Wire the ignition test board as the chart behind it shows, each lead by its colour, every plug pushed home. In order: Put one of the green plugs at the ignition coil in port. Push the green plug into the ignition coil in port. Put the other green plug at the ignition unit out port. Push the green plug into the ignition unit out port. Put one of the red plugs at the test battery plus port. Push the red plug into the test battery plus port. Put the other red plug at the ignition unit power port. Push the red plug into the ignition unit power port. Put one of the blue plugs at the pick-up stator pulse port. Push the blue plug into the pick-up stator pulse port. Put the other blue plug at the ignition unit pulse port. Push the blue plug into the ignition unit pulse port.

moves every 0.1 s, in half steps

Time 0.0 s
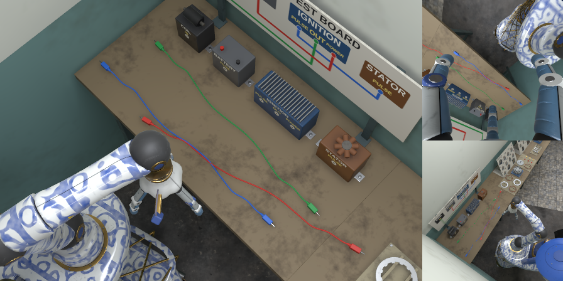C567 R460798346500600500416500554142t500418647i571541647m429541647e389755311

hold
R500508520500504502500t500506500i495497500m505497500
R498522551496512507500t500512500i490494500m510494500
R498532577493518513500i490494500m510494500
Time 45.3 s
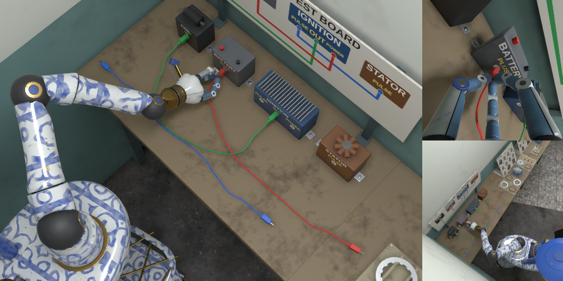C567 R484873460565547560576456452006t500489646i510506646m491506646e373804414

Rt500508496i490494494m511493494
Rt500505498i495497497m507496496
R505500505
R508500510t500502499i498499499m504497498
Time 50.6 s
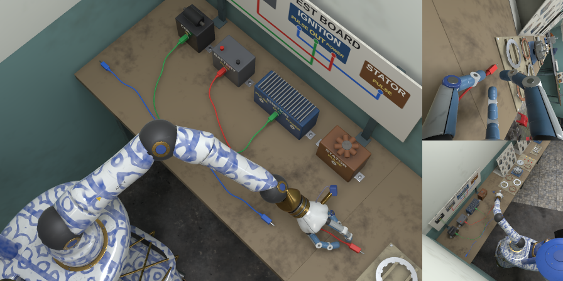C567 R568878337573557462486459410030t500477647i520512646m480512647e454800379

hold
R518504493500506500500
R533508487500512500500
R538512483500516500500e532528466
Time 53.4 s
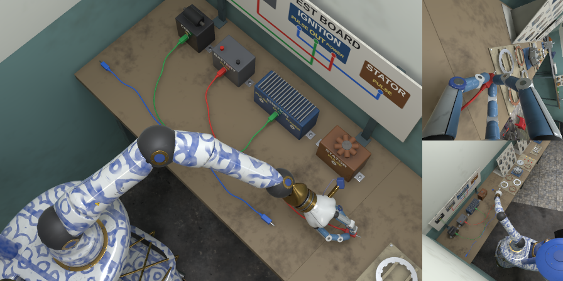C567 R571868341576556467491459409010t500485646i507505643m487507647e455794373

R449466559500466500500t500506497m506493496
R446474562500466500500e439474557
R446480564500464500500t500507497i498499499m507492495e442482553
R445484566500464498500i498499499m508491495e446484544
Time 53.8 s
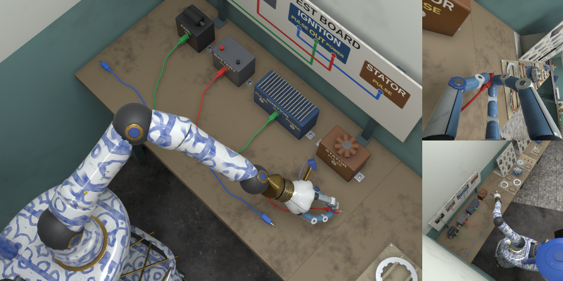C567 R559862355582556488515459410008t500486646i506504642m487507646e442788384

R445490566498464498500i497499499e452486535
R447494567498464500500i498499499e457488528
R447498569500464500500i499499500e463488521
R447502569500462500500i501500500m507492495e467488513
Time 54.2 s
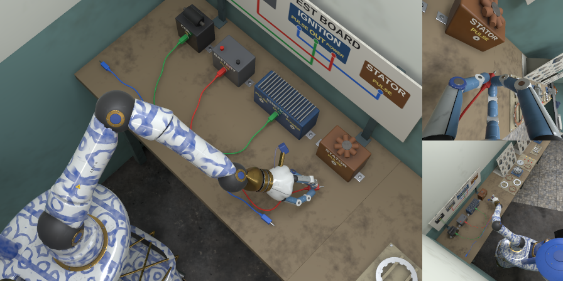C567 R547861370583555509537458417007t500485646i504503642m488507646e432785391

R449504569500462498500t500506497i502501501m506492496e474488509
R451508569500464498500m505493496e478490506
R452510572500462500500e482494507
R454512572502462500500e489498506
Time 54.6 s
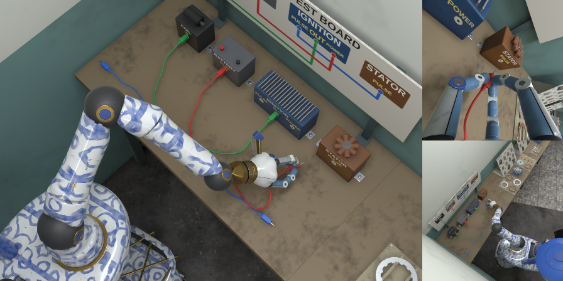C567 R536863385578554532558457431008t500485646i506503642m487507646e426783393

R459516571502462500500t500507497m506492496e495500505
R464520574500464500500i499499499m507491495e501506504
R474526576500464500500i498499499e511516506
R487528573502466500500e521526508
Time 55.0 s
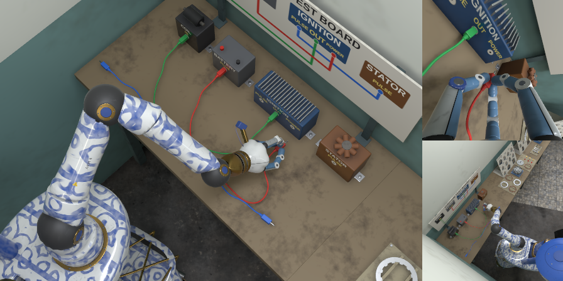C567 R529867402567554551574457448007t500486646i505503642m487507646e425785394

R508528561502472500500
R523524548500482498500
R521514527500490498500
R508504510i501500500
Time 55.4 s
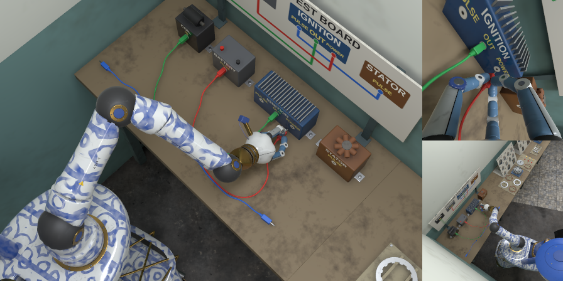C567 R532872410561553559579457457007t500486646i504502641m487507646e430791396

R502500500
hold
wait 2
R504502503
R509504504
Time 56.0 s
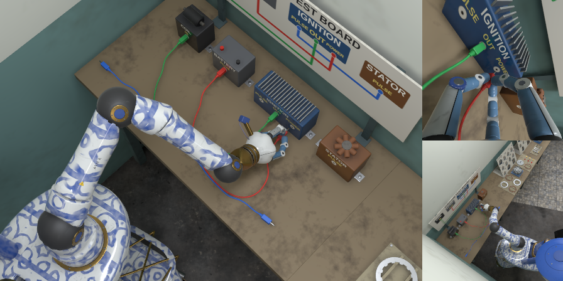C567 R532872411561553559579457457007t500486646i505503641m487507646e431791396

R511506504
R509506504
R507504504
R508504502
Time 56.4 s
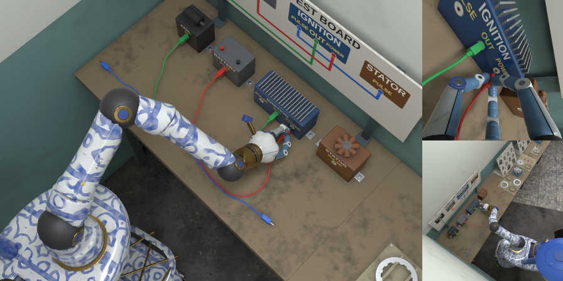C567 R534873412561553559579457457007t500486646i505503641m487507646e432793396

R507500504
R505498505t500509496i497499499m510489494
R503498505t500515492i491495494m517486488
R505498505t500516492i489494493m518485487
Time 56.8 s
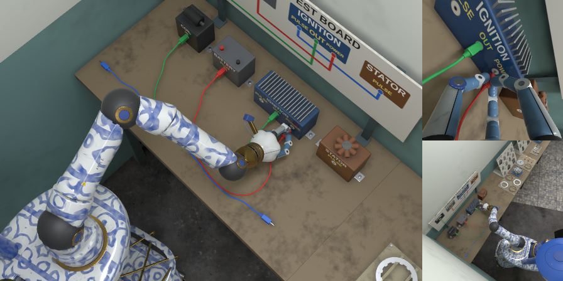C567 R535873412561553559579457457004t500486646i502501640m488507646e433793396

R507498506
R507498508i496497498m516484488
R506498511t500514493i497498498
R506498511m515484489
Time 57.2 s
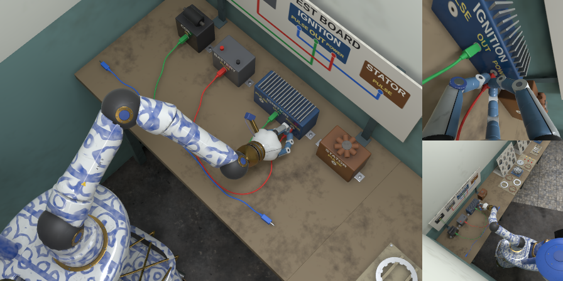C567 R536873413561553559579457457002t500487645i499500638m489508646e433793396

R506498509
R507502508t500513494i498499499m514485490
R507506506m513485490
R507506504
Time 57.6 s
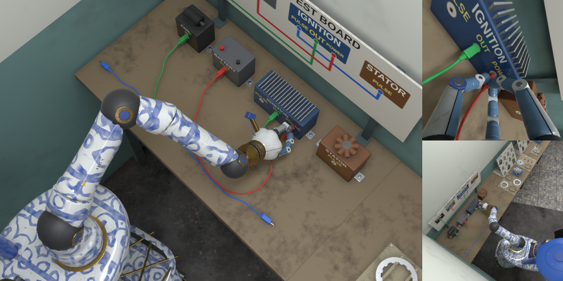C567 R536873413561553558579457456003t500486646i499499638m488507646e433794396

R505502505t500513494i499500499
R503500505
R501500504t500512494m512486491
Ri499500500
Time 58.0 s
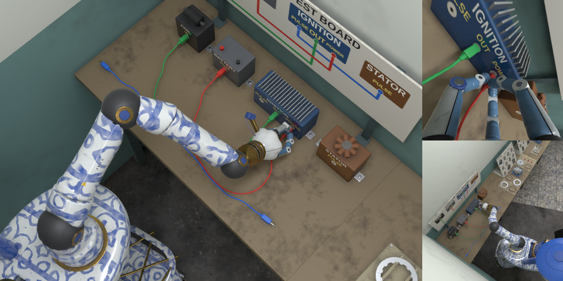C567 R536873413561553559579457457003t500486646i499500638m488507646e433793396

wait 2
Rt500506497m506493496
Rt500501500i500500499m501500500
Rt500499500i501501500m499500500
Rt500498500i502501500m499501500
Rt500498500i503502501m498500500
